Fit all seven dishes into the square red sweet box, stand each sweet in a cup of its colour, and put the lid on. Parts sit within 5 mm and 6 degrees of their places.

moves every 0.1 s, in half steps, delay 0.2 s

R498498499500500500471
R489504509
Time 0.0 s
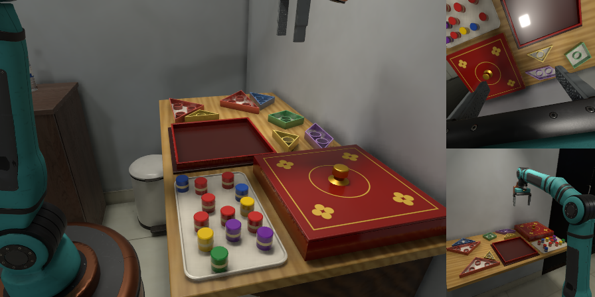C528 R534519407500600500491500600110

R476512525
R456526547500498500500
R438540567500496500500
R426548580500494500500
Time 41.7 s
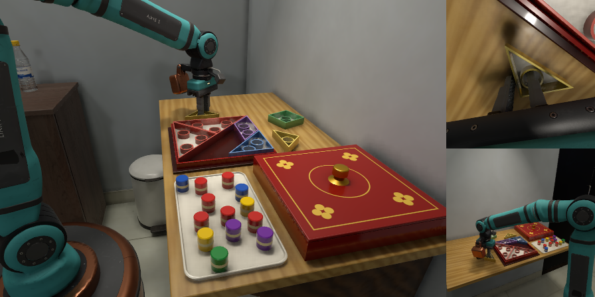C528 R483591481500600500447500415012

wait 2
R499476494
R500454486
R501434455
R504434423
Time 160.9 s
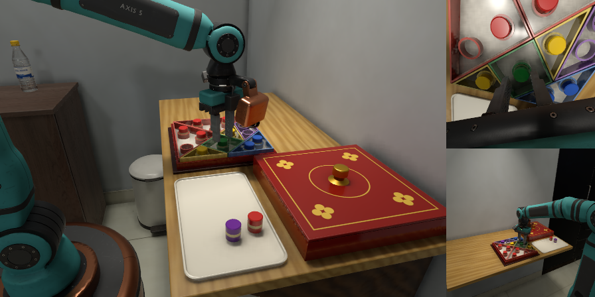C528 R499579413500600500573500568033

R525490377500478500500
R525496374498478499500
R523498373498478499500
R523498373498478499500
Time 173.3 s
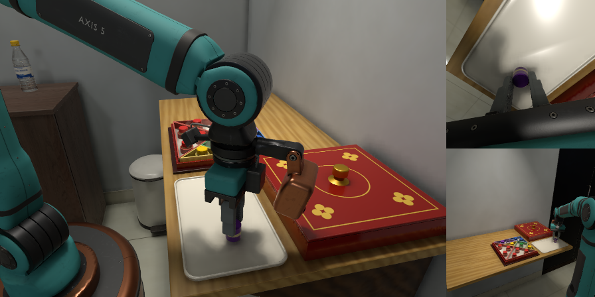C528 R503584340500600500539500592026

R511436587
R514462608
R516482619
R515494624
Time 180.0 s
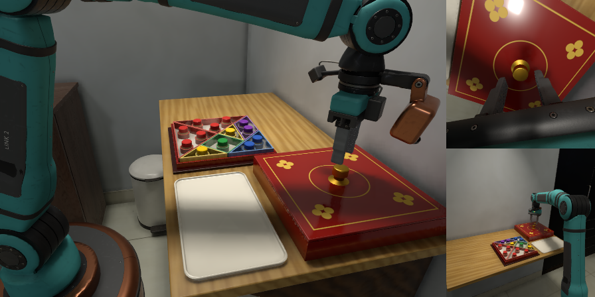C528 R557569367500600501564500577046

hold
hold
hold
R499496502
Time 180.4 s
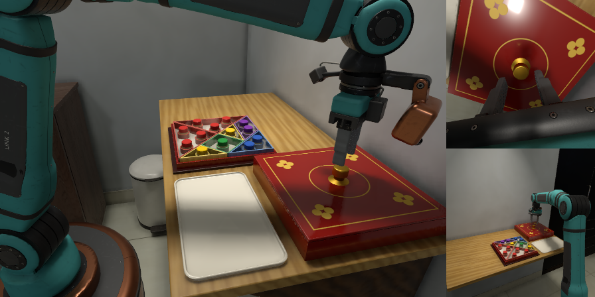C528 R557569367500600500564500577046

R498496503
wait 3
R497514501
R498530499
R498542499
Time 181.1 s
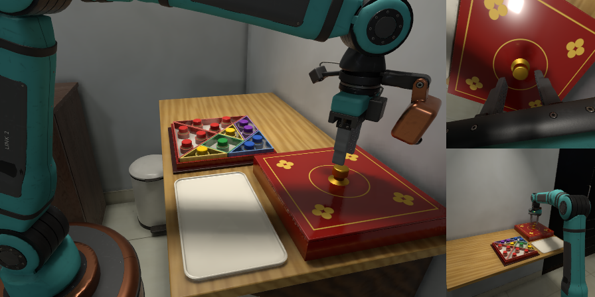C528 R557569367500600500564500577046

R498540499
R497534501
R497526501
R499516502
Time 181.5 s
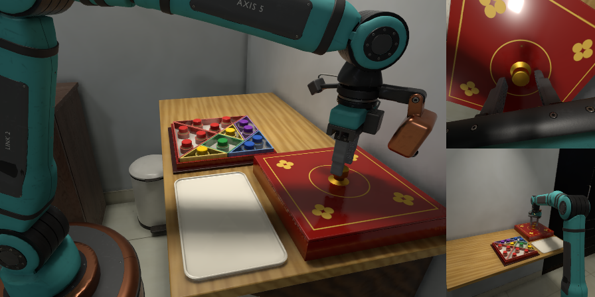C528 R557576367500600500564500577046

R499506502
hold
R497498501500500500472
hold
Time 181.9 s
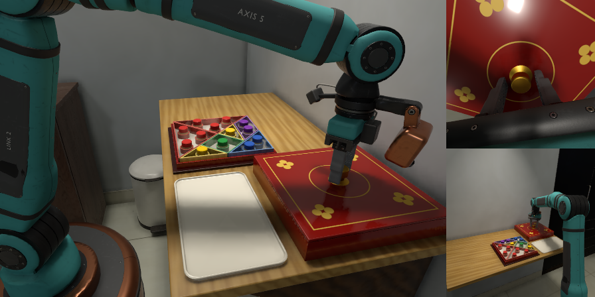C528 R557579367500600500564500577046

hold
hold
hold
hold
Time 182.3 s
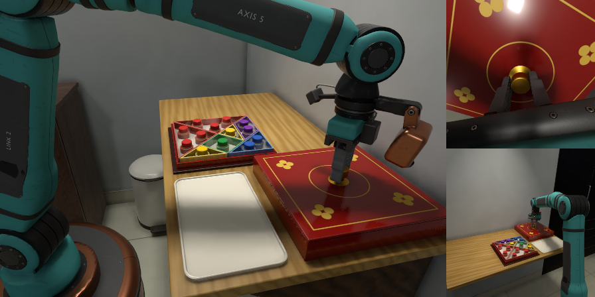C528 R557579367500600500564500577029

R498478503
R493456507
R477430523
R457418541
R436432563
R423458578
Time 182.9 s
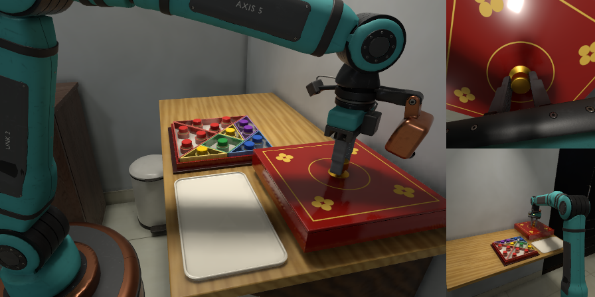C528 R555572369500600500564500577029

R414482587
R415492590
R413494589
R412494590
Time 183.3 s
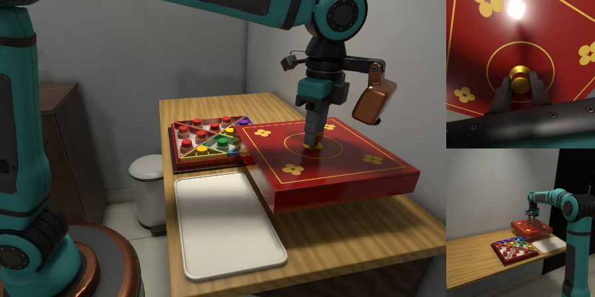C528 R543565381500600500564500577029

R411494589
R412496590
R413496589
R413496589
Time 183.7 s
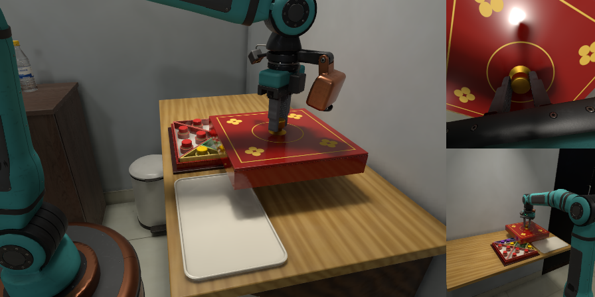C528 R526565399500600500564500577029

R413494589
R413496589
R414498587
R419500580
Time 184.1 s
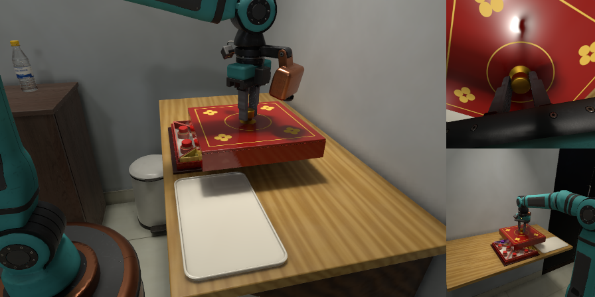C528 R513565413500600500564500576029

R437504564
R455508545
R477506523
R489502509
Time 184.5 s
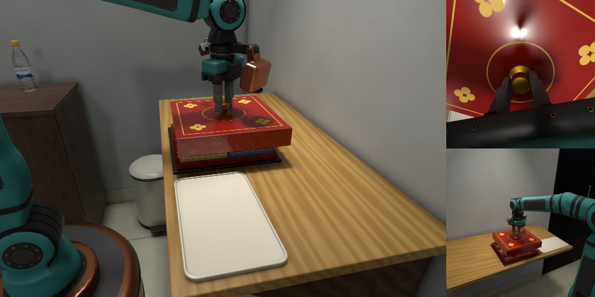C528 R499566428500600500564500577029

hold
hold
hold
hold
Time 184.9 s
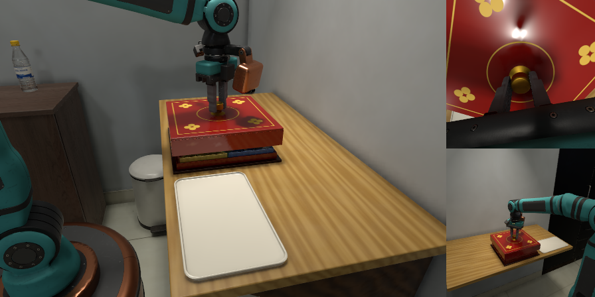C528 R496567431500600500564500577029

hold
hold
R499496497
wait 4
R498498499
R497502501
R497504501
R498506499
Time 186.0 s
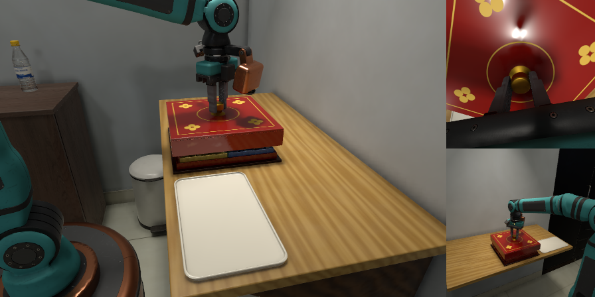C528 R496567431500600500564500577029

R498508499
R498508499
R498508499
R498508499
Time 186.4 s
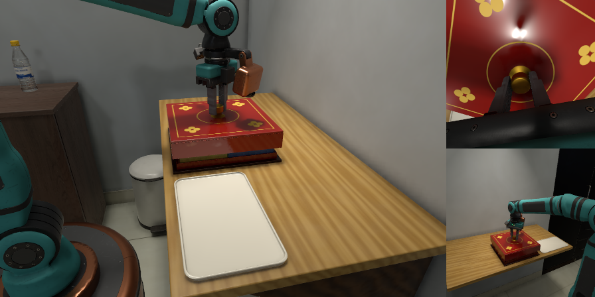C528 R496569431500600500564500577029

R498508499
R498508499
R498508499
R498508499
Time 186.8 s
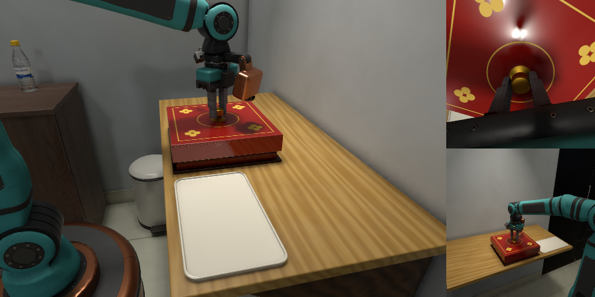C528 R496571431500600500564500577029

R498508499
R498508499
R498508499
R498508499
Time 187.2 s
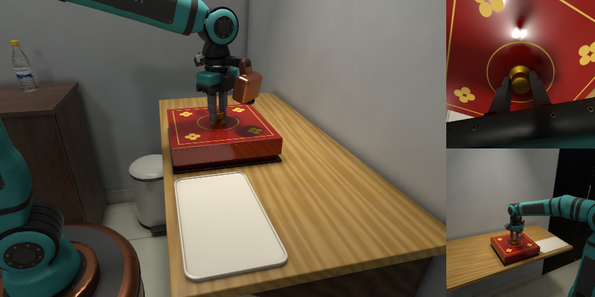C528 R496574431500600500564500577029

R498508499
R498506499
R498502499
R498502499500500500517
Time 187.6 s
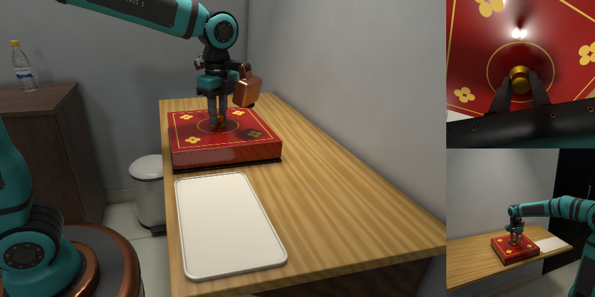C528 R496576431500600500564500577029

hold
hold
hold
hold
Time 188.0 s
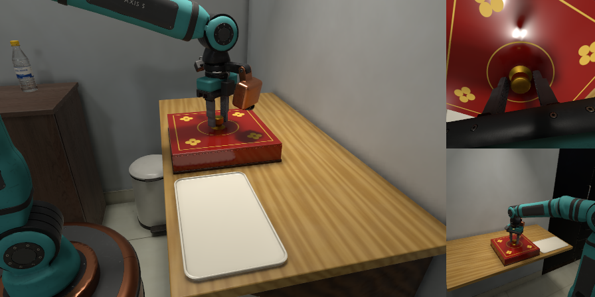C528 R496577431500600500564500577046

hold
R498474499
R496450499
R486416495
R472398488500500500540
R449392480500500500540
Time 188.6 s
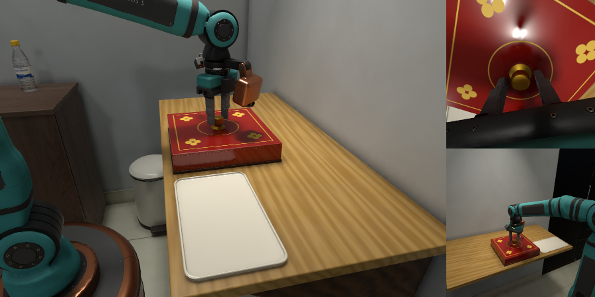C528 R496574431500600500564500577046

R433404474500500500540
R435426475500500500540
R450450481500500500523
R471474490
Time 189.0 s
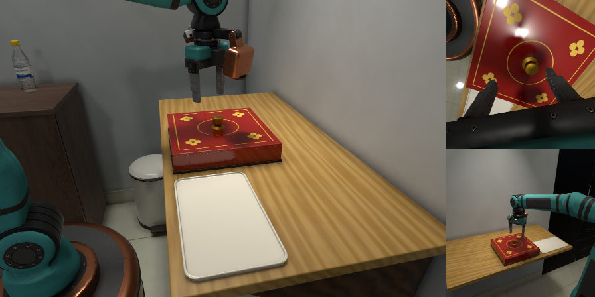C528 R488556428500600500564500577087

R486488495
hold
hold
hold
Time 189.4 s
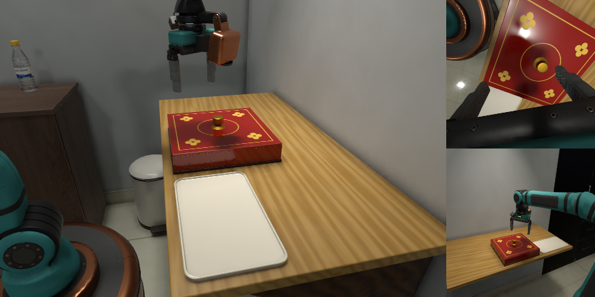C528 R482549425500600500564500577110

hold
hold
hold
hold
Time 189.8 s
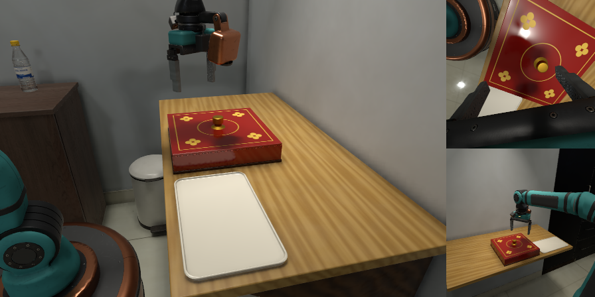C528 R482549425500600500564500577110

hold
hold
hold
hold
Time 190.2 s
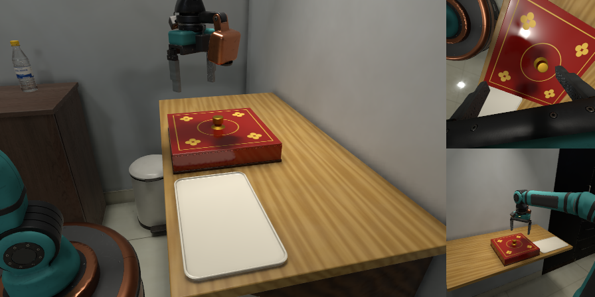C528 R482549425500600500564500577110

done
